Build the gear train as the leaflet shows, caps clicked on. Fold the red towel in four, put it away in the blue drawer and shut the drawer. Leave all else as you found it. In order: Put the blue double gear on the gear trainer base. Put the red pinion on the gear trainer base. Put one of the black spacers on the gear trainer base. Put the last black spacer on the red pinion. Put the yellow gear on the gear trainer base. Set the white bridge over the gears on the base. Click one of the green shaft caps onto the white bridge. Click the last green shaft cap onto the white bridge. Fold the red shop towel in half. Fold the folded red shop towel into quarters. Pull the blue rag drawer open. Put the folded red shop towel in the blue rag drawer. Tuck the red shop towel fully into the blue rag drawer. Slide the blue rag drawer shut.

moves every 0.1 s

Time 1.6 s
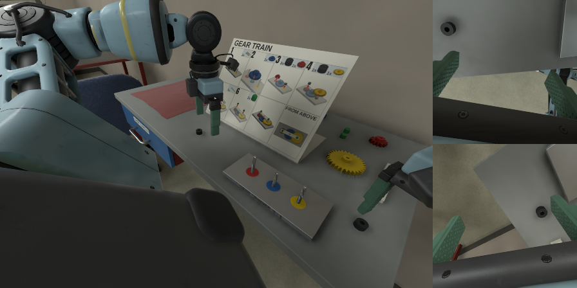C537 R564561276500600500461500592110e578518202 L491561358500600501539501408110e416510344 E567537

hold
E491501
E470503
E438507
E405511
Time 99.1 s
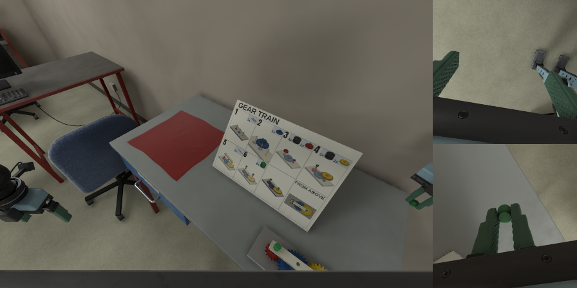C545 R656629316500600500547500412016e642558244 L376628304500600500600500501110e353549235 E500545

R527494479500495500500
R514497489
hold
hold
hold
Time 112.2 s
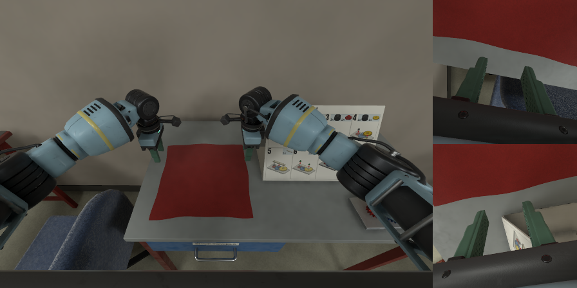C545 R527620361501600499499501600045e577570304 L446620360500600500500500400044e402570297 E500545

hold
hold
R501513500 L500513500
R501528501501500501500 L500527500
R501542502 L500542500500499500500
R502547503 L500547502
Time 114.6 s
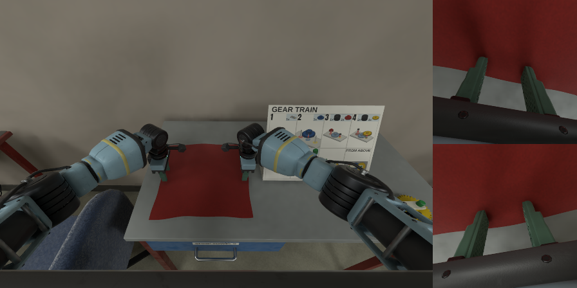C545 R528653363500600501499499600045e569582300 L446651362500600501501501400044e410583294 E500545

R500504500500500501490 L500503500499500500490
R501504501500500500490 L500503500500500500490
R501503500500500500490 L499503499500500500490
R501503500500500500490 L499503499499500500490
R501503500500501500490 L499502500499500500490
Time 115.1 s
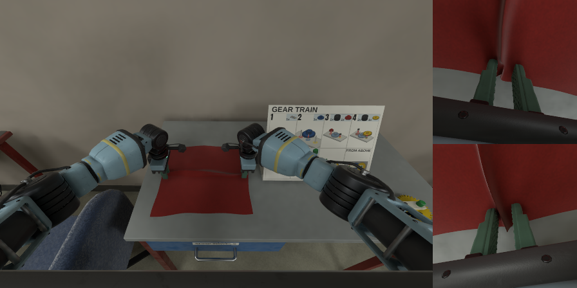C545 R528653362500600501499499600019e570582300 L446651361500600501501501400020e410583294 E500545

R501503501500501500491 L499502500500500500490
hold
L499503500499499500497
hold
L499503500500500500503
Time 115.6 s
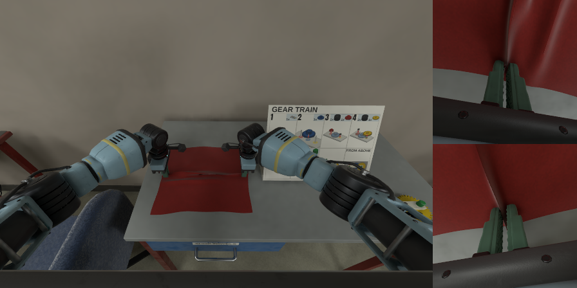C545 R528653363499600501500499600008e570582300 L446651361500600500502500400006e410583294 E500545

hold
hold
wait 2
R501502500500500500495 L499501500499500500495
R501501500 L499500500
R500499500 L499499500
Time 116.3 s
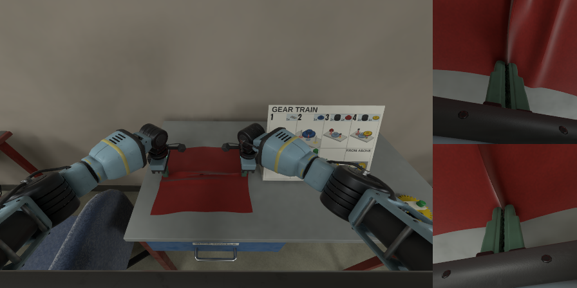C545 R528653362499600501499499600002e570582299 L446651361500600500501500400003e410583294 E500545

R500498500 L499497500
hold
hold
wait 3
R501501500 L500501499
hold
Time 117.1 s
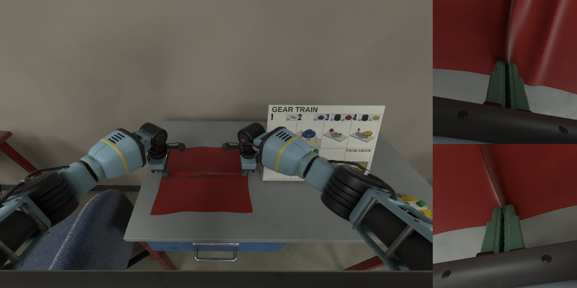C545 R528652362499600501500499600002e570582300 L446650361500600500501500400003e410582294 E500545

hold
hold
R501488499 L500488500
R501473499 L500473500
R501458501 L500458501
R500450500 L500451500
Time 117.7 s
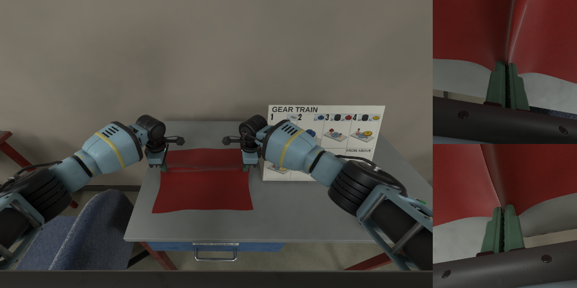C545 R528642362499600501499499600002e575578301 L446640361500600500501500400003e406579295 E500545

R500445501 L500445503
R500444501 L500444503
R501446501 L500446503
R500450502 L500451503
R500465505 L500466507e502480508
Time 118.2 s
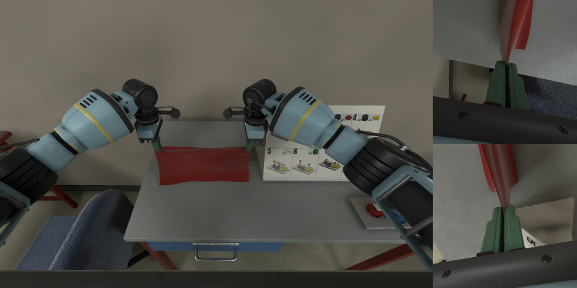C545 R528613363499600501500499600002e579566305 L445611362500600500501500400003e403567298 E500545

R500482508 L500482509
R500494506 L500494507
R500498503
hold
hold
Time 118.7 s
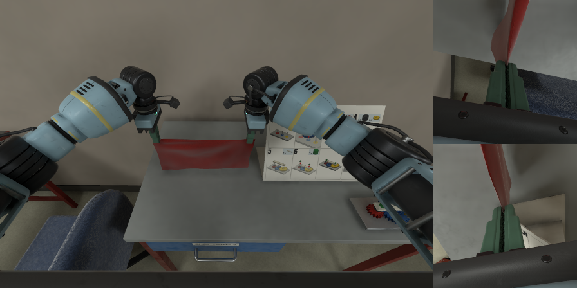C545 R528608365499600501500499600002e577562306 L446606364500600500501500400003e405563300 E500545

hold
hold
hold
hold
R500506487 L500506487
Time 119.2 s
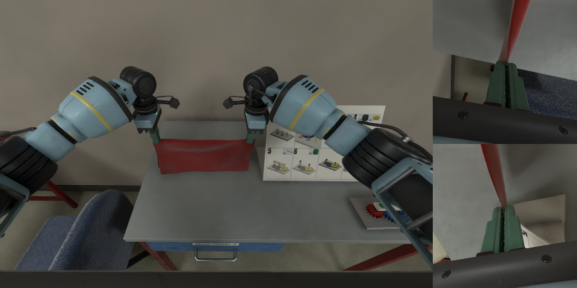C545 R528608365499600501500499600002e577562306 L446606364500600500501500400003e405563300 E500545

R500512474 L500512474
R501516464501501500500e523522487 L500515464501501500500
R501515460502501500500 L500515459503501500500
R500516459504500500500 L500516458504500500500
R500518459506500500500 L499518458505500500500
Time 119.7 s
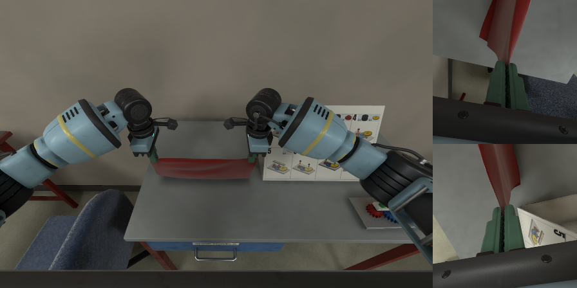C545 R528615347499600505500495600002e589573299 L446614346499600505500505400003e392572290 E500545

R500522461508500500500 L499521460508500499500
R500525464511500500500 L500525462511500499500
R500529467513500500500 L499529465513500500500
R500531470514500500500 L499532468514500501500
R501535473515500499500 L500535471515500500500
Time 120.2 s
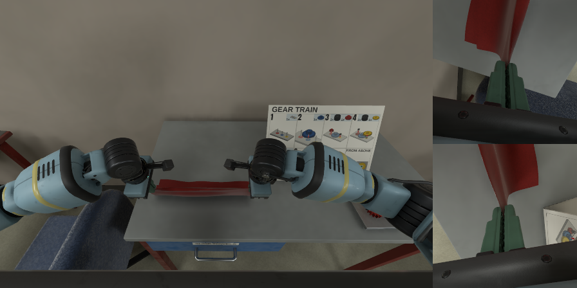C545 R528630328499597526500474597002e601583288 L446628327500597526501526403003e379580274 E500545

R501536475516500499500 L500536473516500500500
R500537477516501500500 L499538475515500500500
R499535478514500500500 L499536476514500500500
R499527477509500500500e503509490 L500527476509500500500
R500517478505500500500e501488510 L500517477505500500500
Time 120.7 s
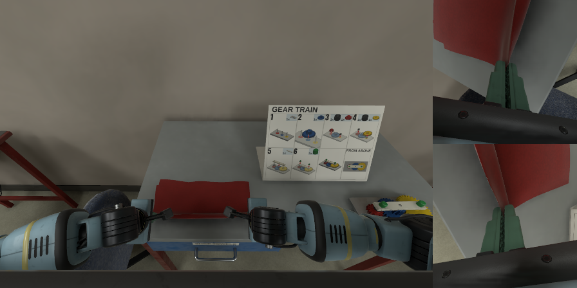C545 R528648314499587549500451587002e604593278 L446646313500587549501549413002e375589259 E500545

R501508487e500484515 L500508486
Re499492508
L499501500
hold
hold
hold
